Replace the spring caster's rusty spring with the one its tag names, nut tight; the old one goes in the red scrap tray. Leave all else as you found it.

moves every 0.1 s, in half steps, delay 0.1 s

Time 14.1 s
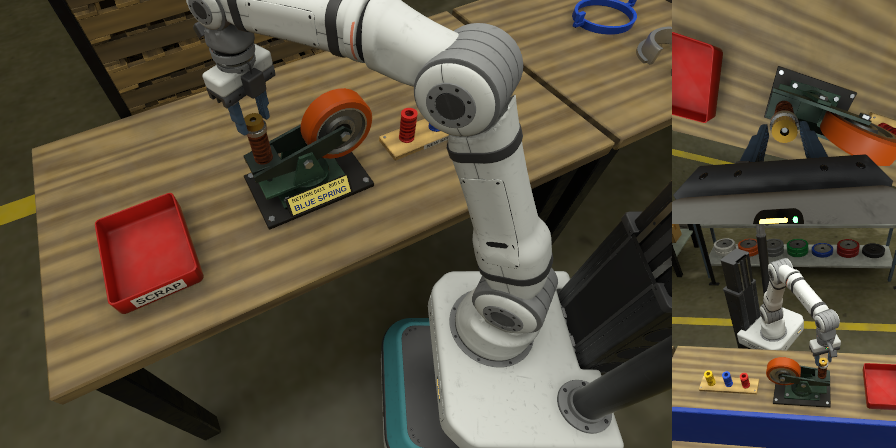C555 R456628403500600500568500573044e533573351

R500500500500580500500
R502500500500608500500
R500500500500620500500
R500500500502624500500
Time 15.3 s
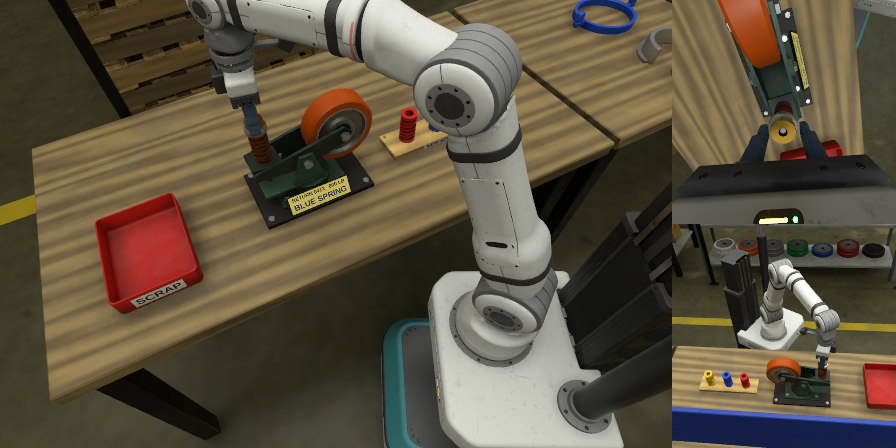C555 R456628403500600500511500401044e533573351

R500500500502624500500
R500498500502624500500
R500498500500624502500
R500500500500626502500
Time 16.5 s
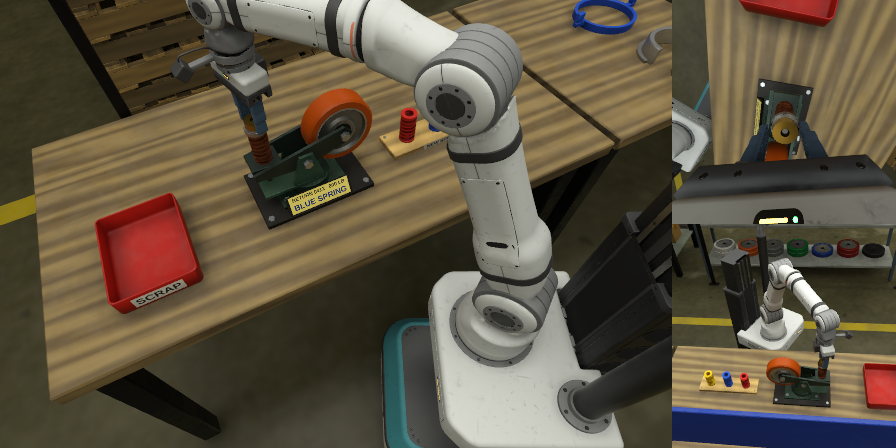C555 R456627403500600500453500588044e533573351

hold
hold
R502498498500492500500
R502498498500458500500
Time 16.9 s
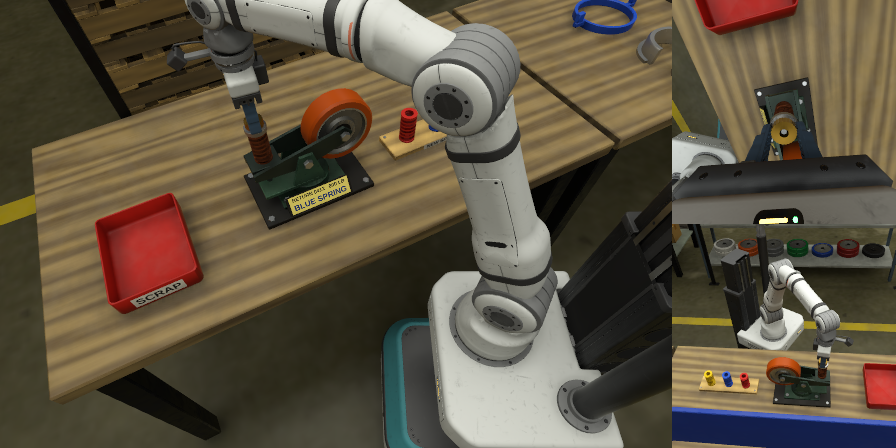C555 R456628403500600500470500596035e533573351

R502498498500420500500
R502498498500392500500
R502498498500378500500
R502498498500372498500
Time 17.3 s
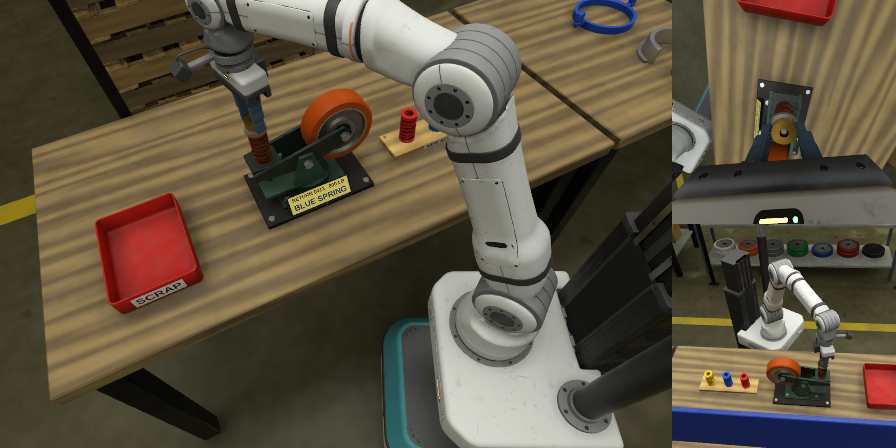C555 R456628403500600500430500571035e533573351

R502498498500372498500
R502498498498374498500
R500498498498374498500
R500498498500374498500
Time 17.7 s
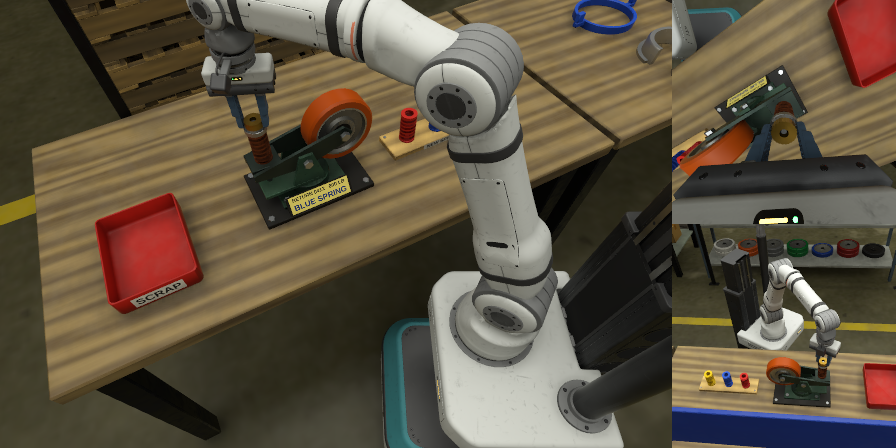C555 R456628403499600500401499489035e533572351

R500498498500374498500
R500498498500374498500
R500498498500376498500
R500498498500376498500
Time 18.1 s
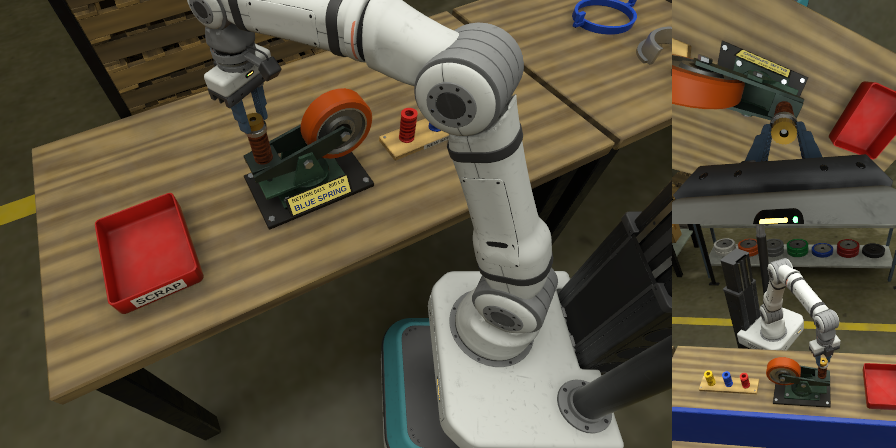C555 R456628403499600500447500415035e533572351

R500498498500374498500
R498498498500374498500
R498498498500374498500
R498498496500374500500
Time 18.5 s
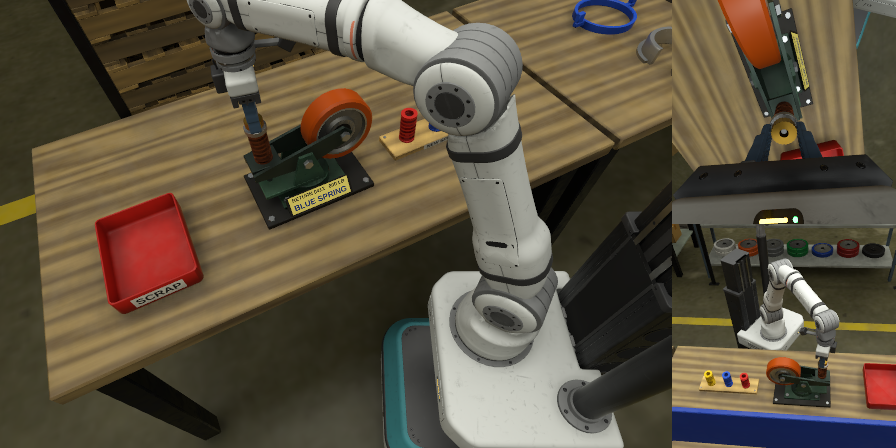C555 R456628403500600500533500406035e533573351

R500498496498374500500
R500498496498376500500
R500498496498376500500
R500498496498374498500
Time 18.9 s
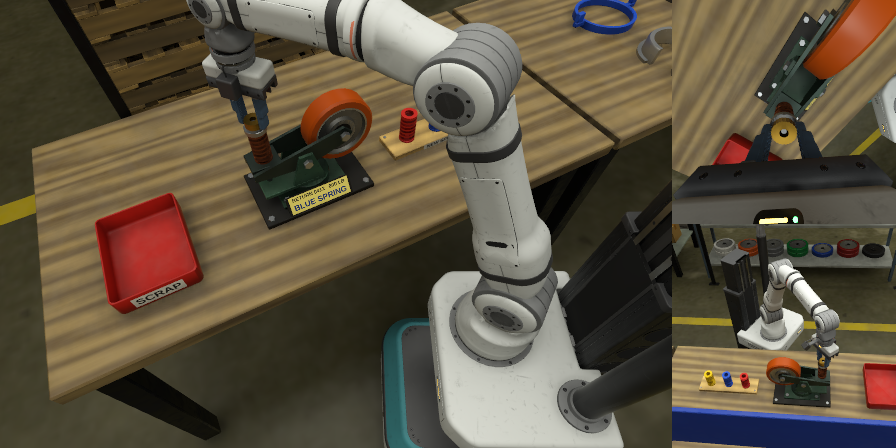C555 R456627404500600500594500467035e533573351

R500498496498376498500
R500498496500384498500
R502498496500398498500
R502498496500436498500
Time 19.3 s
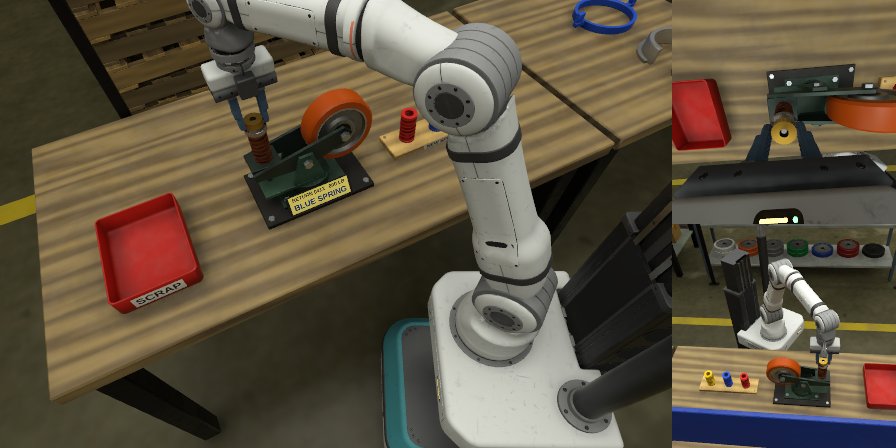C555 R456627404499600500581500558035e533573351

hold
R502498496500496498500
hold
R502498496500500498510
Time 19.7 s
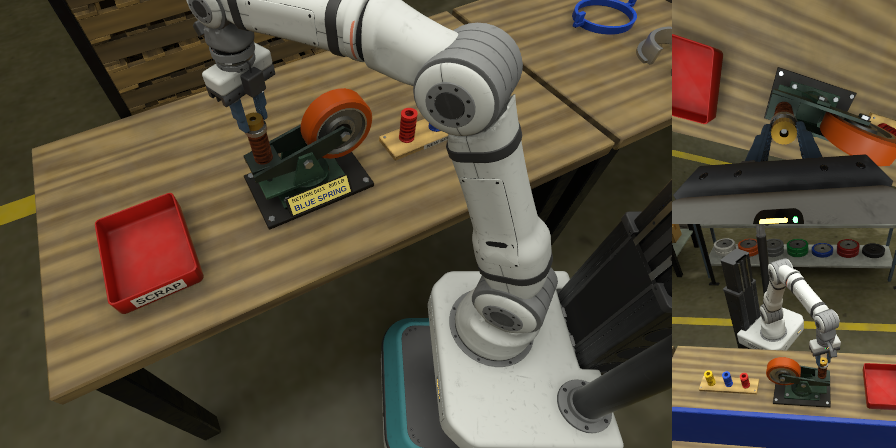C555 R456627404499600500568500573035e533573351

R502498496500500498509
hold
hold
R500500500500508500500
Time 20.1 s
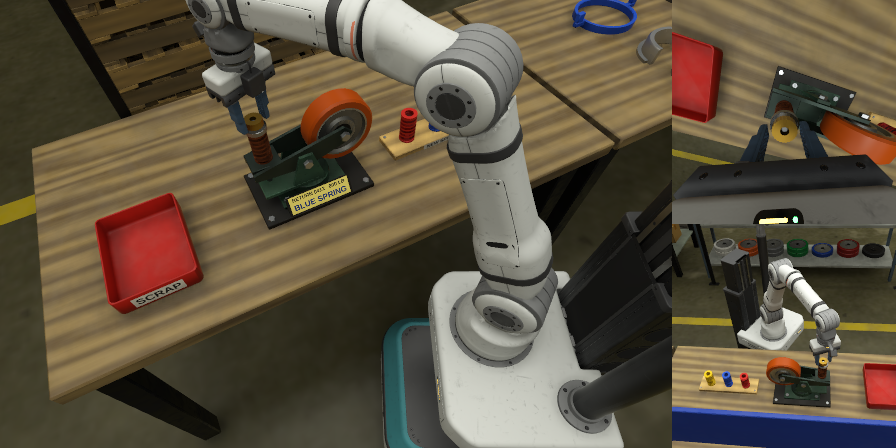C555 R456627403500600500568500573044e533572351

R500500500500542500500
R500500500500580500500
R500500500500608500500
R500500500500620500500
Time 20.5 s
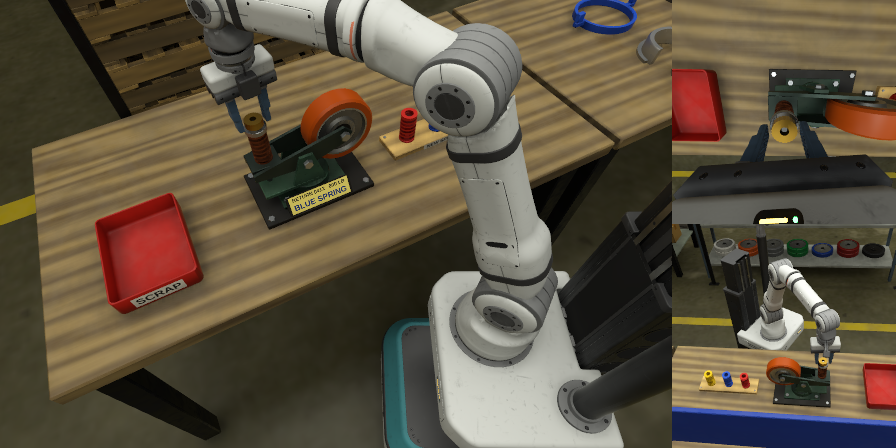C555 R456627403500600500591500542044e533573351

R500500500500624500500
R500500502500624500500
R500500500502624500500
R500500500502626500500
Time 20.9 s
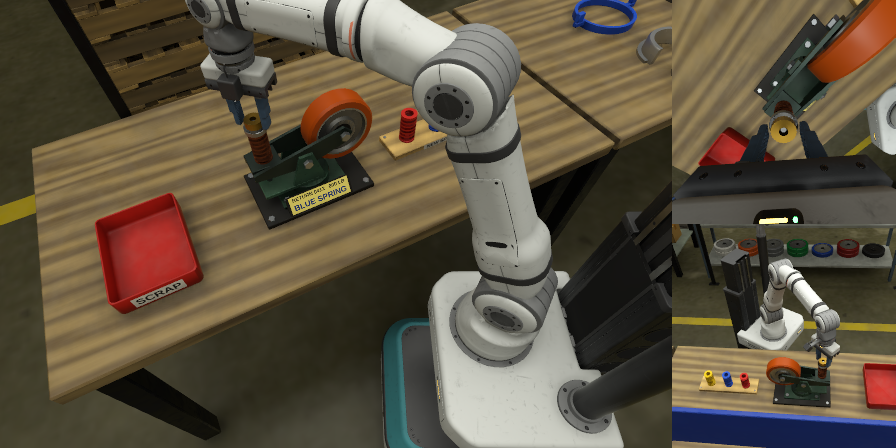C555 R456627403500600500590500457044e533573351

R500500500502626502500
R502498500500626502500
R502498500500624500500
R500500500500624500500
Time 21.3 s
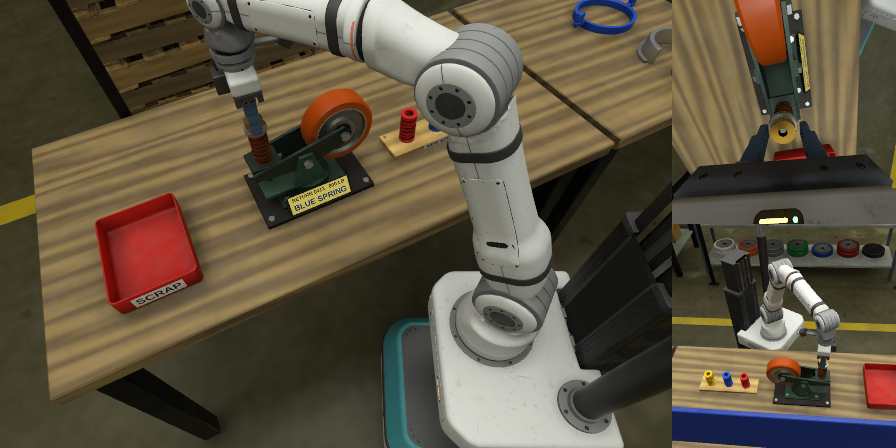C555 R456627403500600500522500402044e533572351

R498500500500624500500
R500500500500626502500
R500500500500626500500
R500500500500626500500
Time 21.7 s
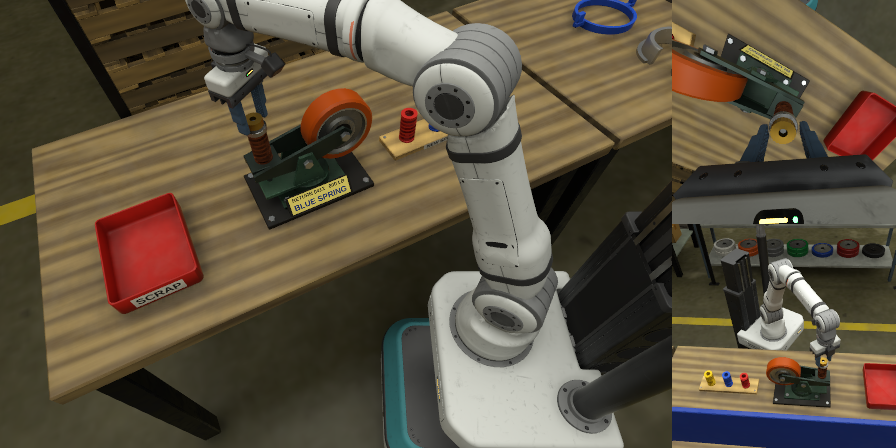C555 R456627403500600500437500422044e533573351

R500500500502624500500
R500500500502624502500
R500498500500624502500
R502498500500626500500
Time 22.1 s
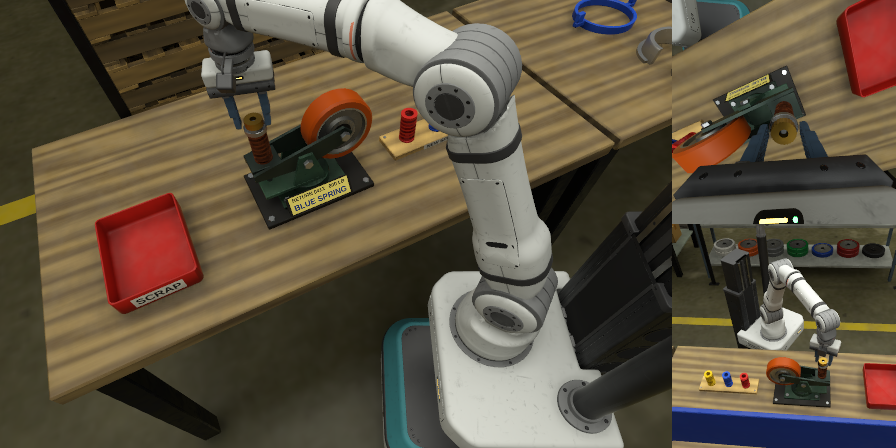C555 R456627403500600500400500500044e533573351

R502500500500626500500
R500500498500624500500
R500500500500616502500
R500500500502602500482
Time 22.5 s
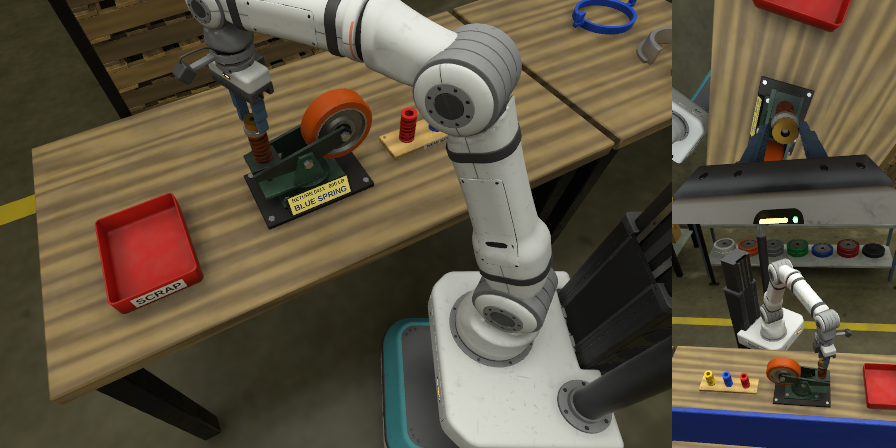C555 R456627403500600500445500583044e533573351

R500500500502562500500
R500500500500524500500
hold
R502500498500492500500
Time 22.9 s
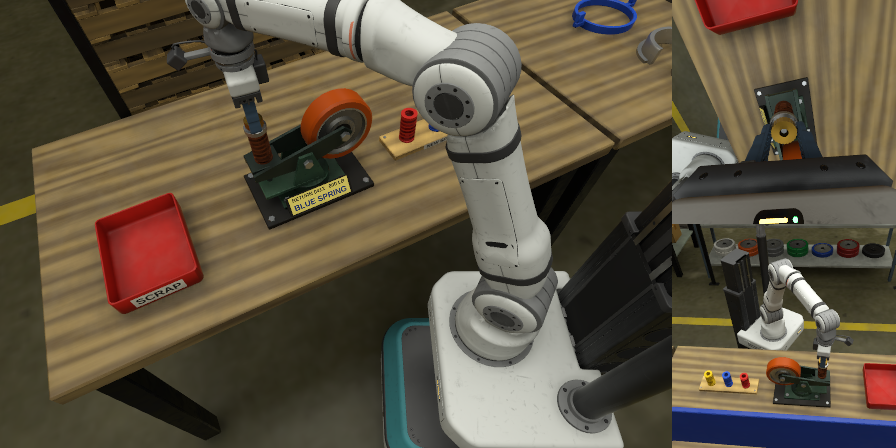C555 R456627403500600500471500596035e533573351

R502500498500458500500
R502500498498420500500
R502500498498390498500
R500500498498378498500
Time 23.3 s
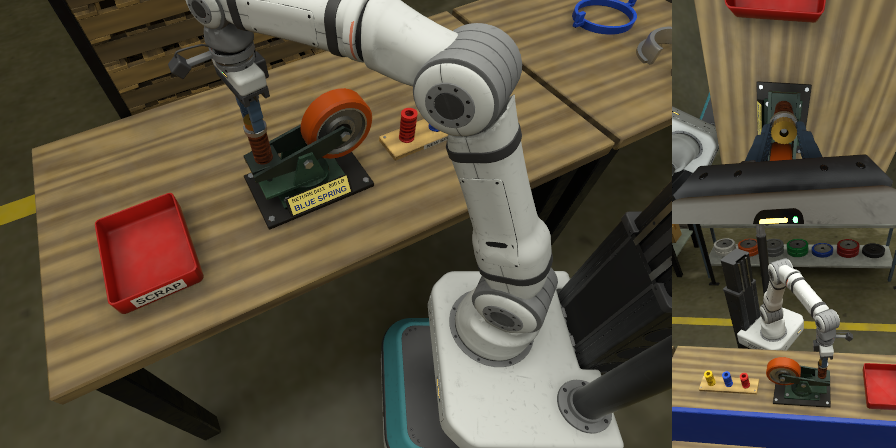C555 R456627403500600500438500578035e533573351

R500500498498374498500
R500500498498374498500
R500500498498374498500
R500500498500374498500
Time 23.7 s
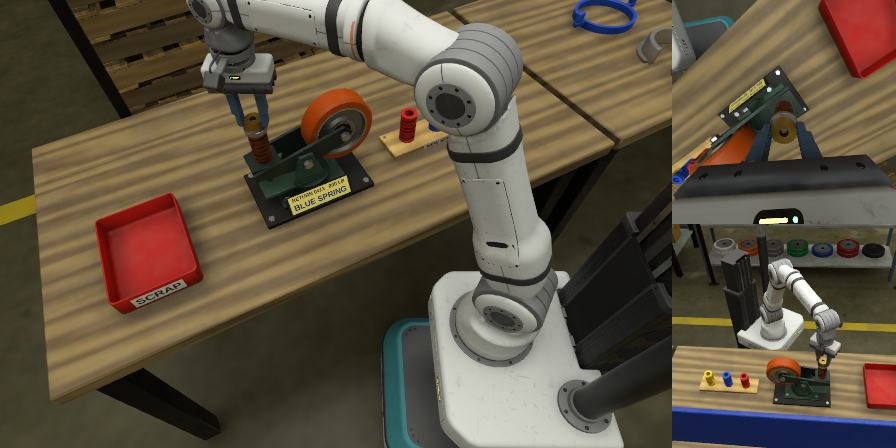C555 R456627403499600500400499500035e533573351

R500500498500376498500
R500500498500376498500
R500500498500374498500
R500500498500374498500
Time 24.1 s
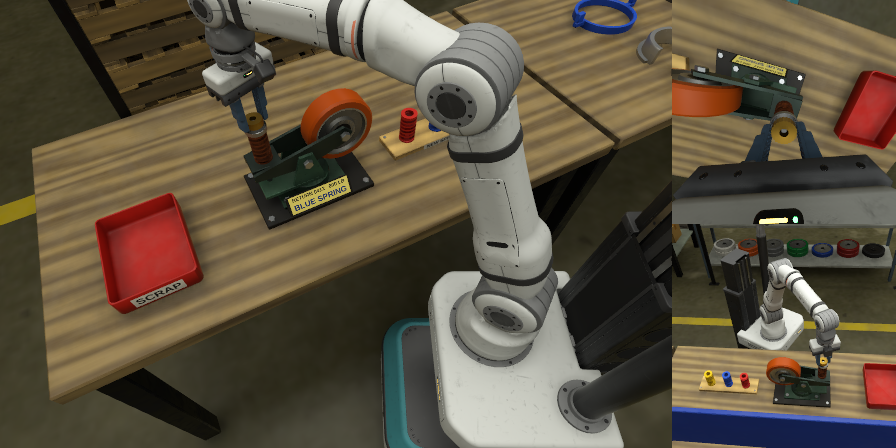C555 R456627403499600500437499422035e533572351

R500500498500374496500
R500500498500374498500
R500500498500374498500
R500500498500376500500
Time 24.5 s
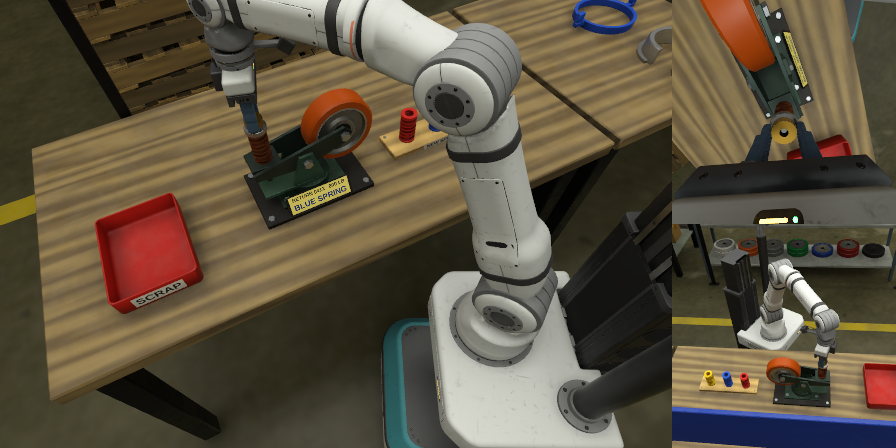C555 R456627403500600500522500403035e533573351

R500500496500376500500
R500500496500374498500
R500500496500374498500
R500500496500374498500
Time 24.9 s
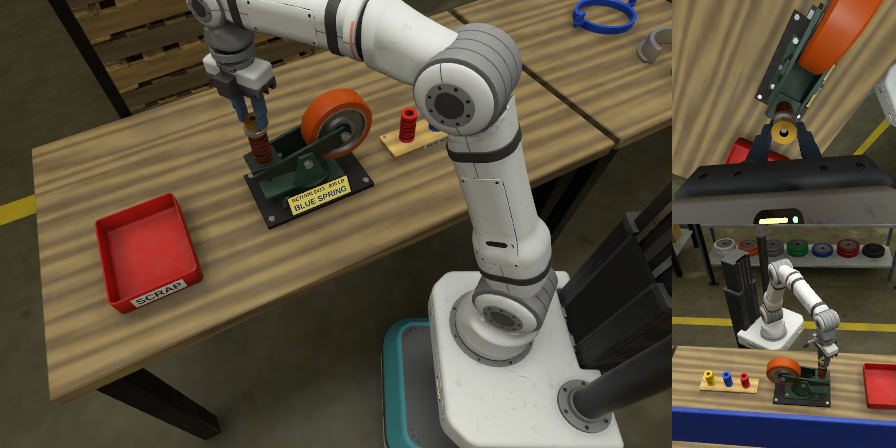C555 R456627403500600500590500457035e533573351

R500500496498374498500
R500500496498376498500
R500500496498384498500
R500500496498398498500
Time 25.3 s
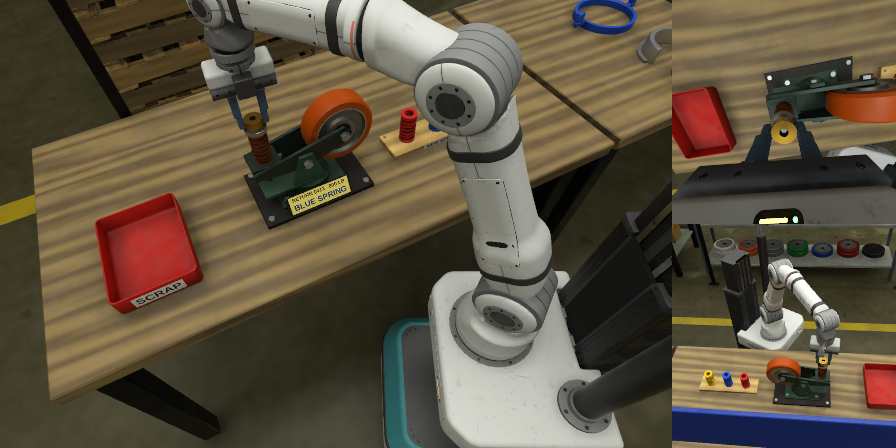C555 R456627403499600500591500542035e533573351

R500500496498436498500
hold
hold
hold
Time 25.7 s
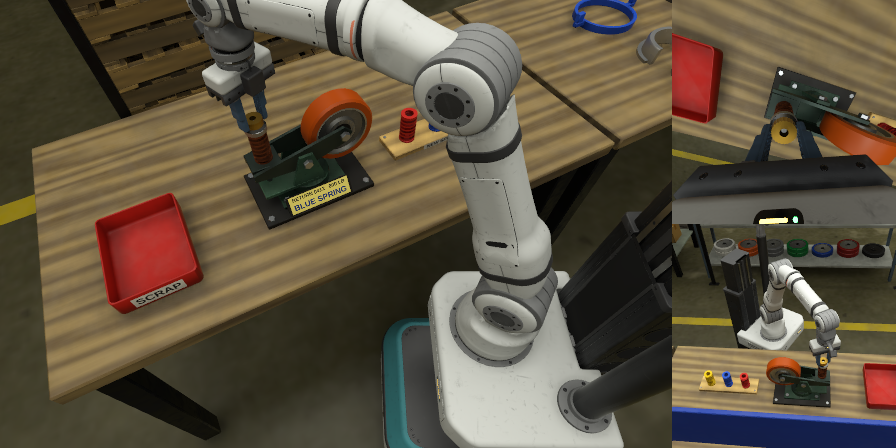C555 R456627403500600500568500573035e533573351

R500500496500500498510
R500500496500500498509
hold
hold
R502500502500524500500
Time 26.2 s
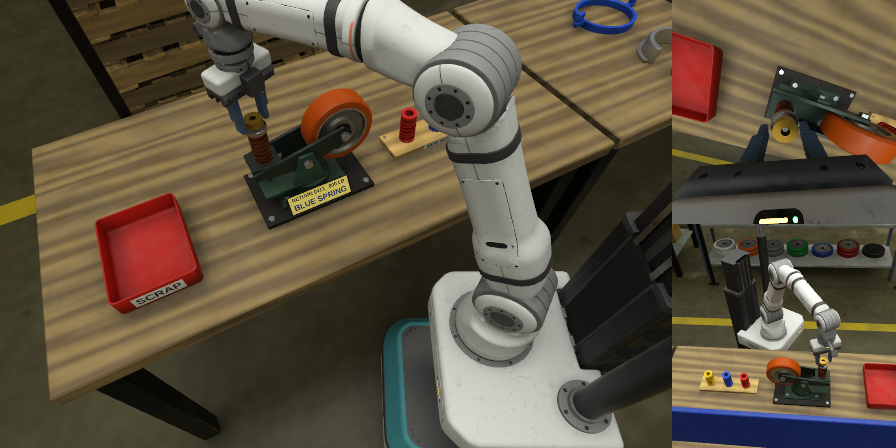C555 R456627403500600500568500573044e533573351

R502500500500562500500
R500498500500596502500
R500498500500614502500
R500500500502622500500
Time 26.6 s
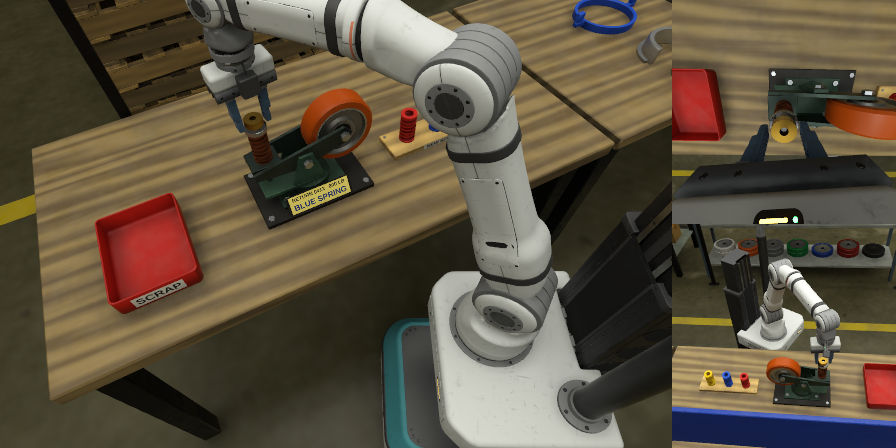C555 R456627403500600500591500542044e533573351

R500500500500624500500
R500500500500626500500
R502498502500626500500
R500500500500624500500
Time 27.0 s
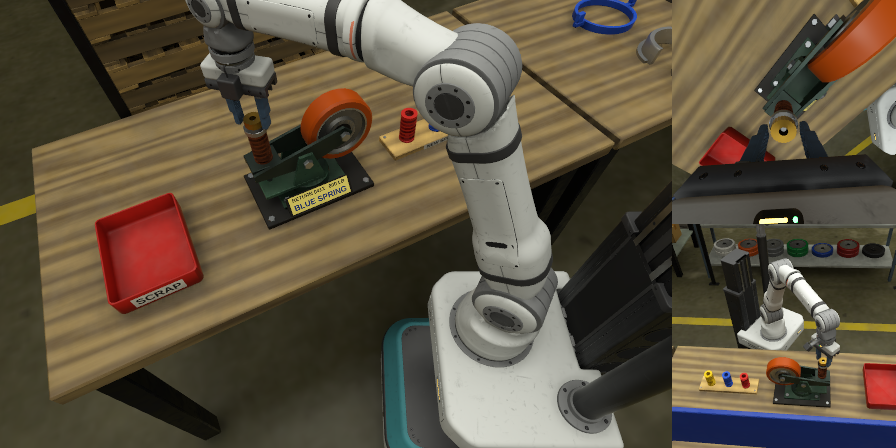C555 R456627403500600500590500456044e533573351

R498500500502624500500
R500500500502626500500
R500500500500626500500
R500500500500624502500
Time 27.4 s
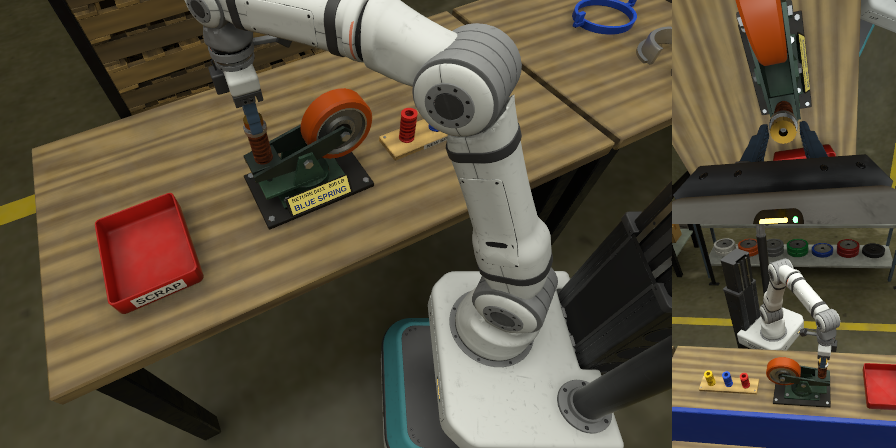C555 R456627403500600500511500401044e533573351

R500500500500624502500
R500498498500626500500
R502498500500626500500
R500500500500624500500
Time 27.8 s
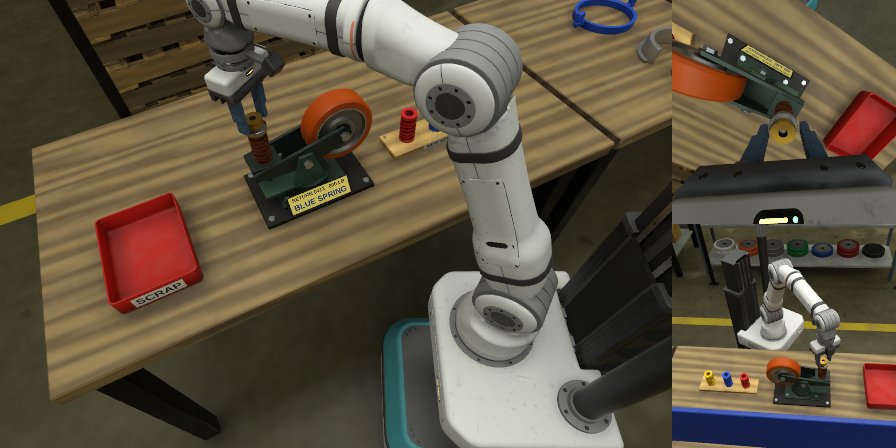C555 R456627403500600500438500422044e533573351

R500500500502624500500
R500500500502626500500
R500500500500626502500
R502500500500624502500
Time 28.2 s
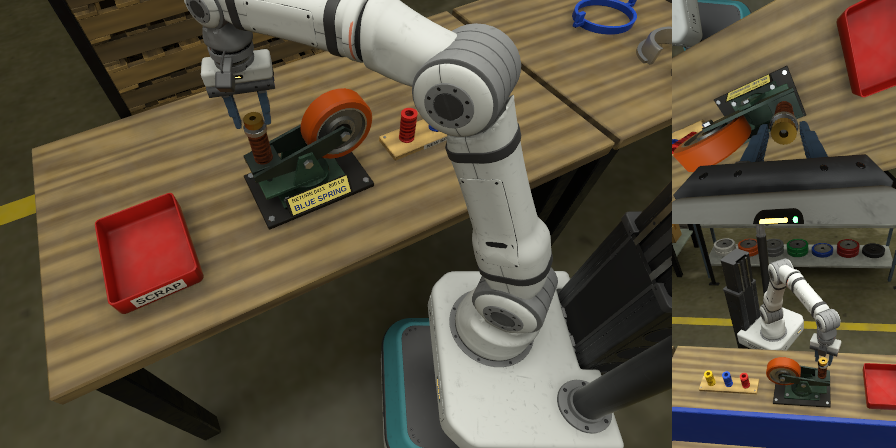C555 R456627403500600500401500511044e533573351

R500500500500624500500
R500500500500620500500
R500500500502612500500
R500498500502584500482
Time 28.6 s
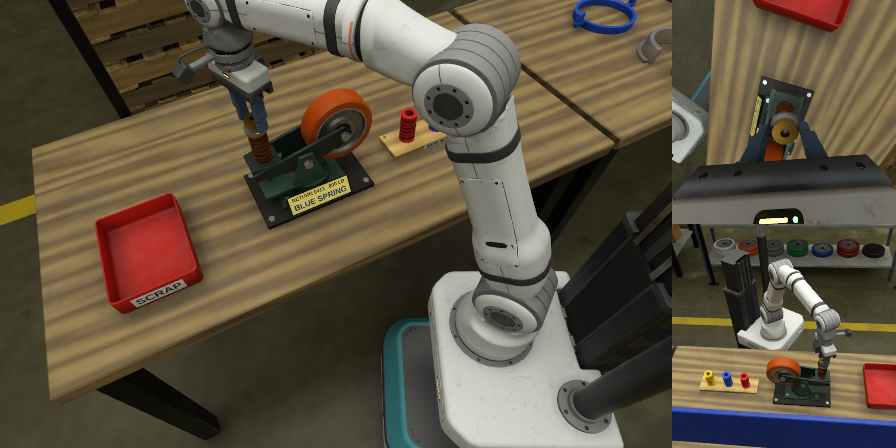C555 R456627403500600500445500583044e533573351

R500498500500542500500
R500500500
hold
hold
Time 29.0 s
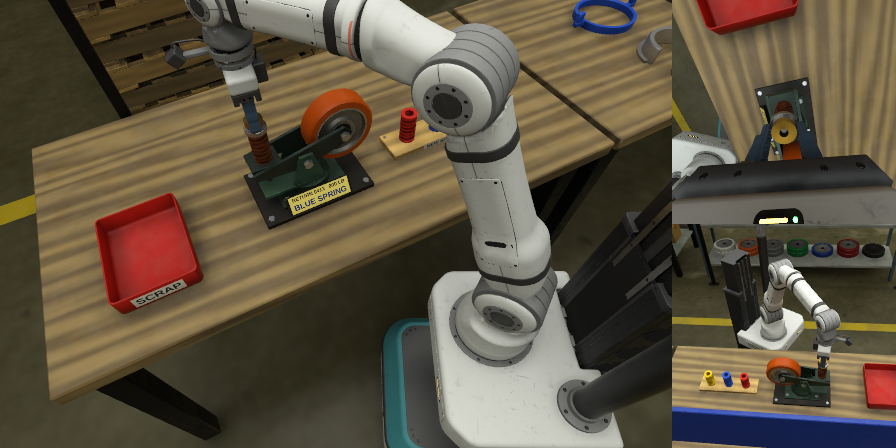C555 R456627403500600500470500595035e532573351

hold
R502500498500478500500
R502500498500438500500
R502500498500402500500
R502500498500382500500
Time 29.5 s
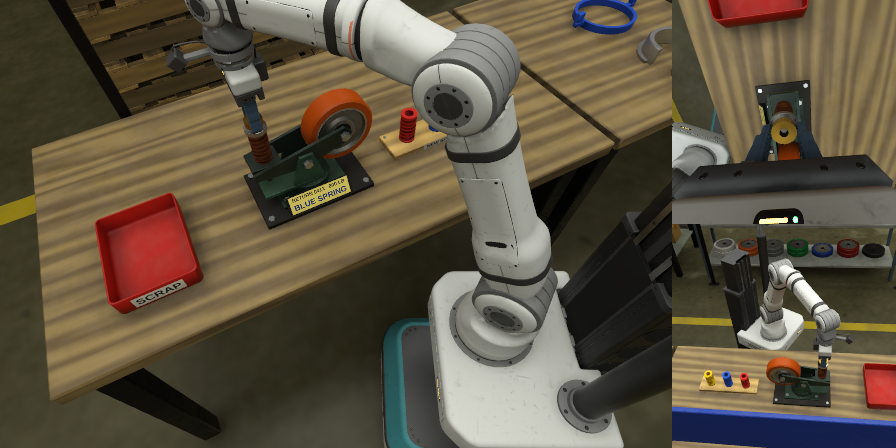C555 R456627403500600500453500588035e533573351

R502500498498376500500
R502500498498374498500
R502500498500372498500
R500500498500374498500
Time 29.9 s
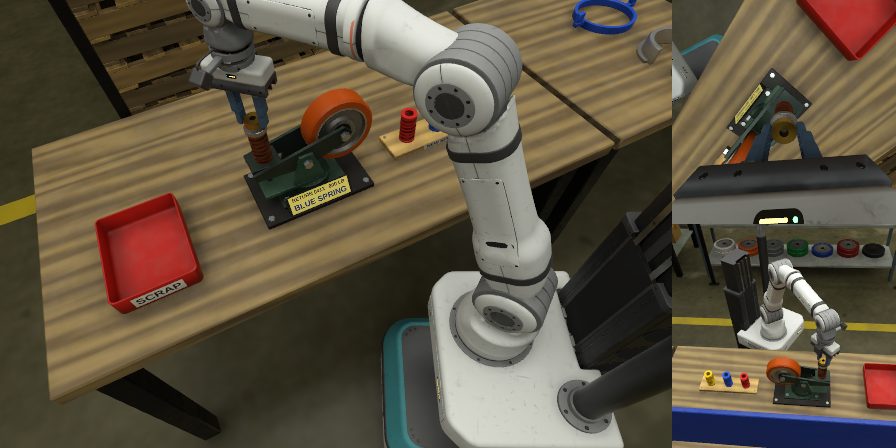C555 R456627403500600500403500523035e533573351

R500500498500374498500
R500500498498374498500
R500500498500374498500
R500500498500376498500
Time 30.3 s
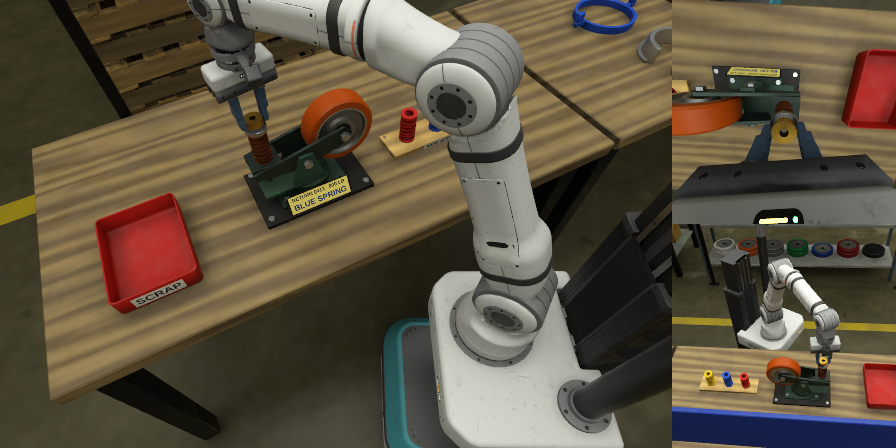C555 R456627403499600500429499429035e533572351

R500500498500376498500
R500500498500374498500
R500500498500374498500
R498500498500374498500
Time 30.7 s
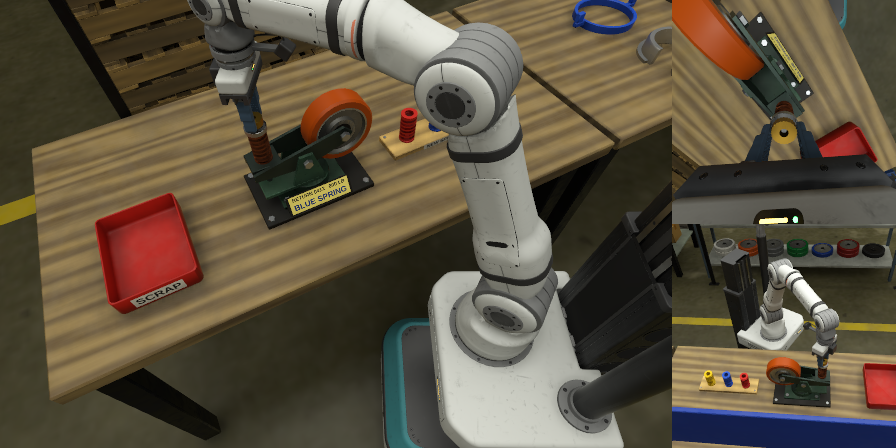C555 R456627403499600500500500400035e533573351

R498500496500374498500
R500500496500374500500
R500500496500376500500
R500500496498376498500
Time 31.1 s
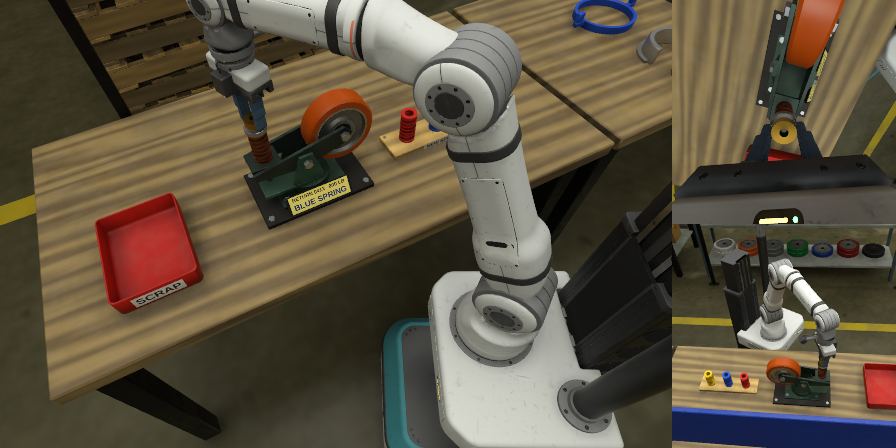C555 R456627404500600500585500447035e533573351

R500500496498374498500
R500500496498374498500
R500500496498380498500
R500500496500388498500
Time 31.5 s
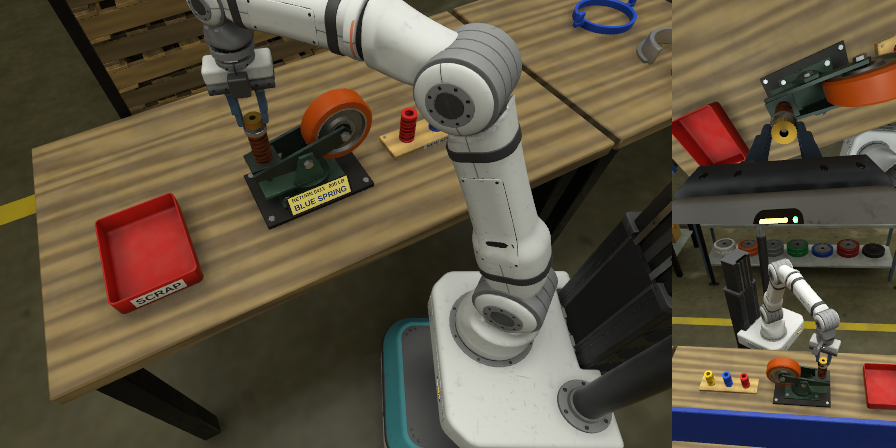C555 R456626404500600500598500522035e533573351

R502500496500416498500
R502500496500456498500
hold
hold
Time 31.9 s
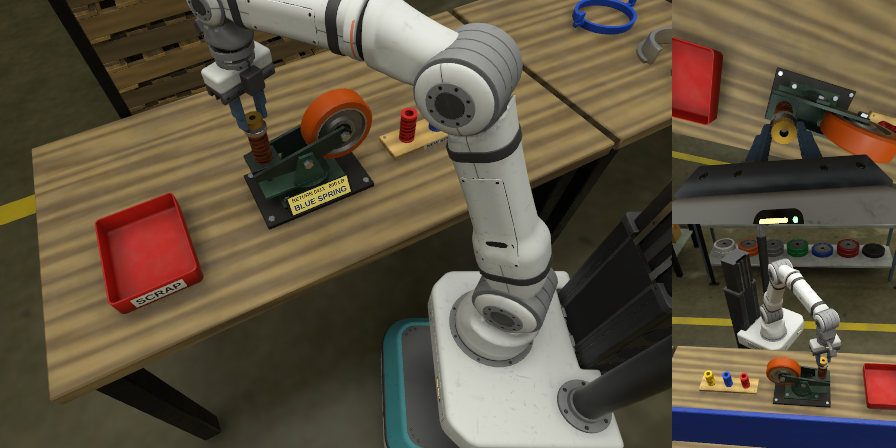C555 R456626403499600500569500573035e533573351

hold
R502502496500502498510
R502502496500502498509
hold
R500500498
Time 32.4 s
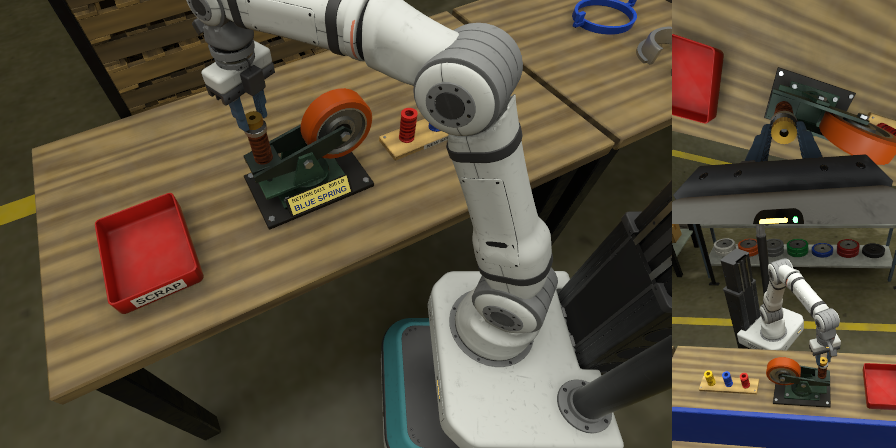C555 R456627403499600500568500573039e533573351

R500498500500522500500
R500498500500562500500
R500500500500596500500
R500500500500614500500
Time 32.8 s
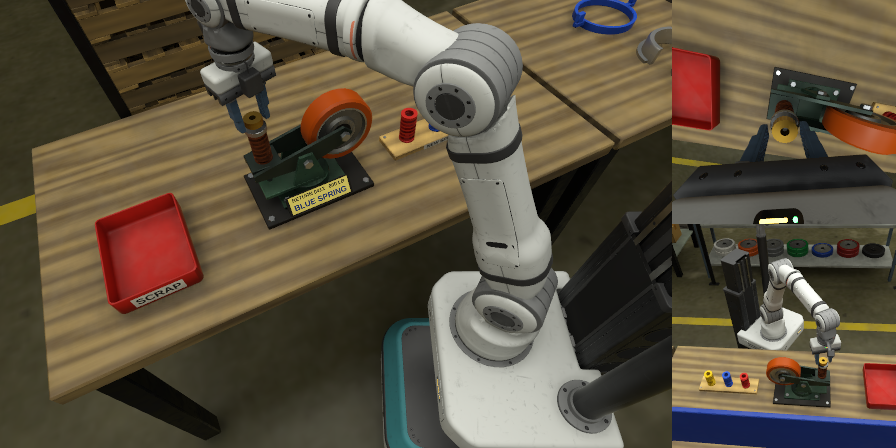C555 R456627403500600500581500559044e533573351

R500500500500622500500
R500500500500626502500
R500500502502626502500
R502500500500624500500
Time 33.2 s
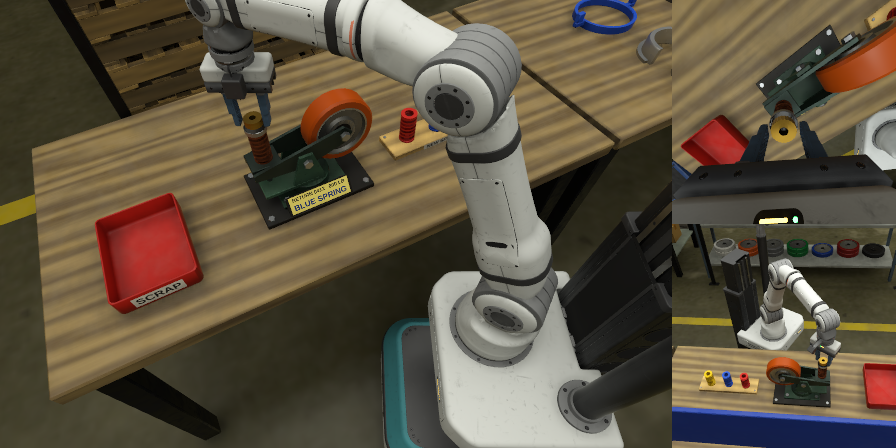C555 R456627403500600500597500477044e533573351

R500498500500624500500
R500500500500626500500
R500500500500626500500
R500500500500624500500
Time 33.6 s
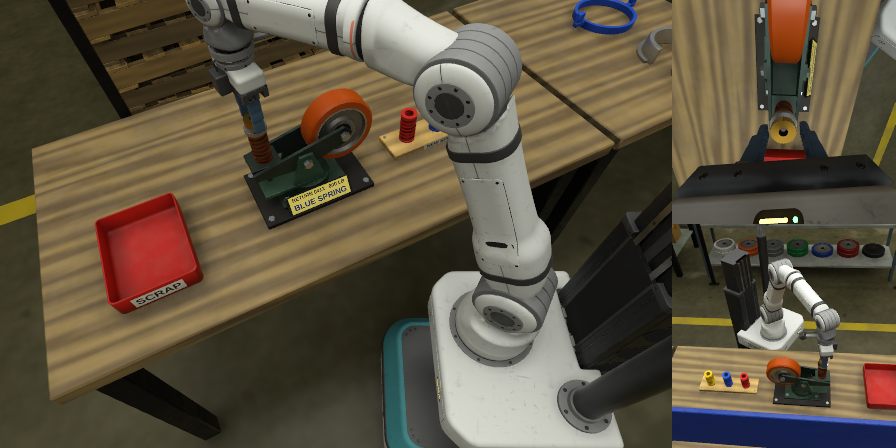C555 R456627403500600500533500405044e533573351

R500500500500624500500
R500500500502624500500
R500500500502626500500
R500498500500626502500
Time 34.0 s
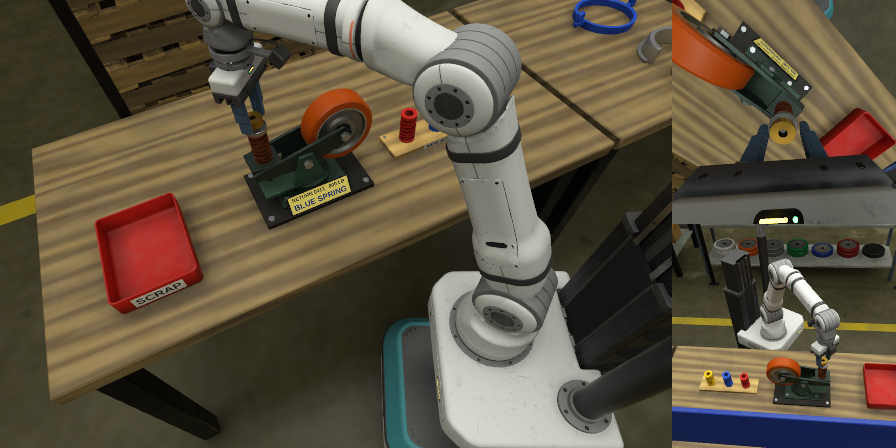C555 R456627403500600500457500410044e533573351

R500500500500626502500
R502500500500624500500
R500500500500624500500
R500498500500624500500
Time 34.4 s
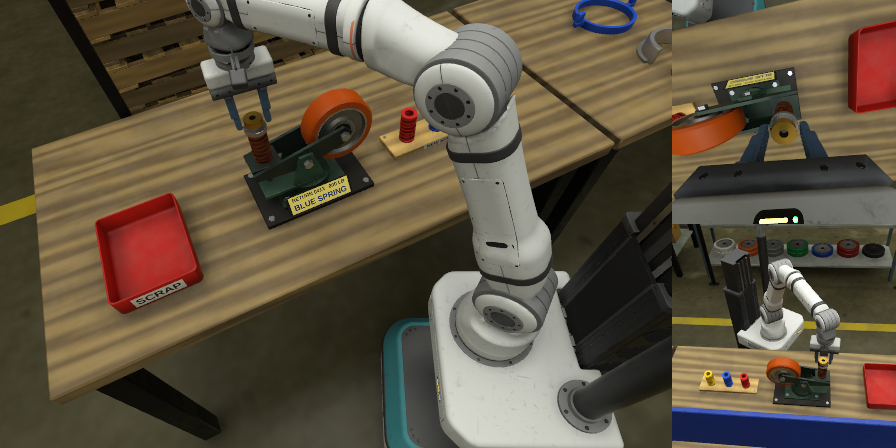C555 R456627403500600500403500478044e533573351

R500500500502626502500
R500500500502626500500
R500500500500620500500
R500500500500612502500
